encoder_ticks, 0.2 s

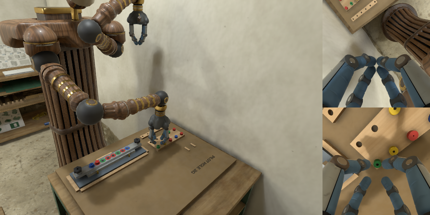R joints 16 76 -98 98 76 -84 93, 592 81 102, -1 -1 -100, 99 -16 -1, 41, tips 0 -30 179, 30 0 179, 0 30 179, -30 0 179. L joints -62 107 30 135 -148 -112 -6, 289 254 621, 0 0 -100, 0 -100 0, 10, tips 0 14 179, 14 0 178, 0 -15 179, -14 0 178. Torso joints 416. Base. Camera 1169 -782 867, -49 74 -46, 82 57 4
2228,2918,928,3163,2909,1089,3108,41,0,-30,179,30,0,179,0,30,179,-30,0,179,1348,3263,2395,3585,361,773,1984,10,0,14,179,14,0,178,0,-15,179,-14,0,178,416,0,0,2048

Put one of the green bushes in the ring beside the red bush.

2228,2897,917,3155,2878,1105,3132,41,0,-30,179,31,0,179,0,31,179,-30,0,179,1347,3264,2394,3586,361,773,1983,10,0,14,179,15,0,179,0,-15,179,-15,0,179,416,0,0,2048
